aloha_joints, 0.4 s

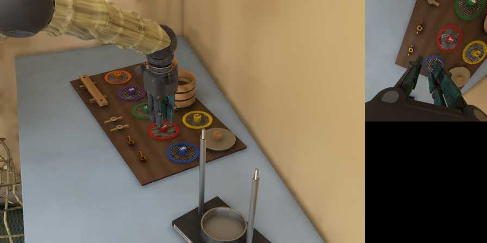R joints 123 32 44 109 -69 -57 -64, 703 -137 146, 0 1 -100, 83 56 0, 25. Torso joints 604. Base. Camera 693 -1276 942, 5 81 -58, 100 -6 0
[2.143, 0.559, 0.763, 1.906, -1.203, -1.000, -1.122, 0.22, 0.604, 0.000, 0.000, 0.000]

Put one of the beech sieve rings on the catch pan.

[2.104, 0.400, 0.842, 1.827, -1.137, -1.011, -1.048, 0.22, 0.603, 0.000, 0.000, 0.000]
